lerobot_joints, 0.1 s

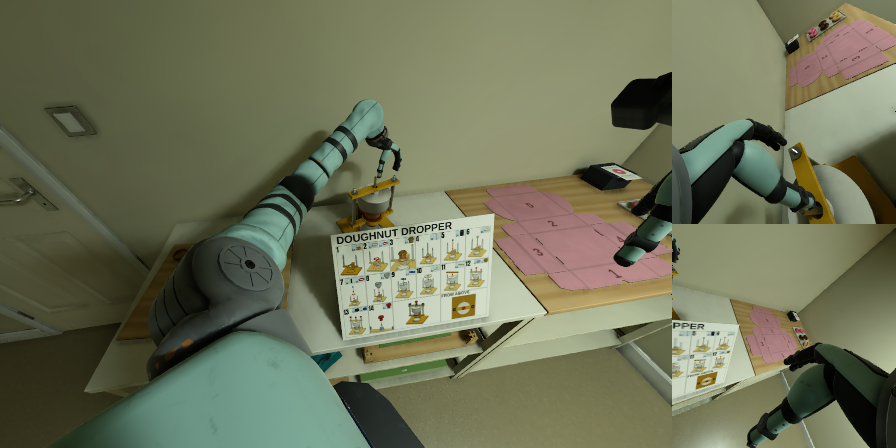R joints 137 46 -91 107 -110 92 -117, 406 10 482, 0 0 -100, 100 0 0, 81, tips 13 -10 103, 18 89 104, 3 90 105. L joints 49 56 -5 62 86 -97 27, 590 483 273, -8 -8 -99, -100 -2 8, 69, tips 13 1 105, 18 -79 105, 3 -82 105. Torso joints 320. Base. Head 52 41. Camera 74 68 655, 42 59 -69, 79 -61 -4
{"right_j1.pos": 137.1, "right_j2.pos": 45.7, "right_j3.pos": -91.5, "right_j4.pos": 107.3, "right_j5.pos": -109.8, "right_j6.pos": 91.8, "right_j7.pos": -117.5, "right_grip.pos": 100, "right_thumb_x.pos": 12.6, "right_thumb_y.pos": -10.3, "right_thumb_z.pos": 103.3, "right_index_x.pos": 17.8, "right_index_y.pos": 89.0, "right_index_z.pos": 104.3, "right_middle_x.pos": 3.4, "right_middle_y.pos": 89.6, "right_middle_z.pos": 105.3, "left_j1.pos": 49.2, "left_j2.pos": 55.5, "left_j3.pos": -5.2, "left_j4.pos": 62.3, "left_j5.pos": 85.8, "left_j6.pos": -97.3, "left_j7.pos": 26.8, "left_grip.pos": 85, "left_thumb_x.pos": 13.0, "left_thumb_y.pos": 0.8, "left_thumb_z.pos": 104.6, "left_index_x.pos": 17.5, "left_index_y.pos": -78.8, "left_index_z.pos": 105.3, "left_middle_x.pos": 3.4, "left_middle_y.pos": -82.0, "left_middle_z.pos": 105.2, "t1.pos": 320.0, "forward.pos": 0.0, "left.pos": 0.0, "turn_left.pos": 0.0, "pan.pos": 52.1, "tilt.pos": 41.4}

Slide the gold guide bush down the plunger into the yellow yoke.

{"right_j1.pos": 137.1, "right_j2.pos": 45.8, "right_j3.pos": -91.5, "right_j4.pos": 107.3, "right_j5.pos": -109.8, "right_j6.pos": 91.8, "right_j7.pos": -117.5, "right_grip.pos": 100, "right_thumb_x.pos": 12.6, "right_thumb_y.pos": -10.3, "right_thumb_z.pos": 103.3, "right_index_x.pos": 17.8, "right_index_y.pos": 89.0, "right_index_z.pos": 104.3, "right_middle_x.pos": 3.4, "right_middle_y.pos": 89.6, "right_middle_z.pos": 105.3, "left_j1.pos": 40.5, "left_j2.pos": 61.6, "left_j3.pos": 0.0, "left_j4.pos": 74.7, "left_j5.pos": 97.1, "left_j6.pos": -103.6, "left_j7.pos": 27.2, "left_grip.pos": 60, "left_thumb_x.pos": 13.0, "left_thumb_y.pos": -10.2, "left_thumb_z.pos": 104.6, "left_index_x.pos": 17.6, "left_index_y.pos": -66.8, "left_index_z.pos": 105.3, "left_middle_x.pos": 3.4, "left_middle_y.pos": -70.0, "left_middle_z.pos": 105.2, "t1.pos": 320.0, "forward.pos": 0.1, "left.pos": -0.1, "turn_left.pos": 0.0, "pan.pos": 52.1, "tilt.pos": 41.4}
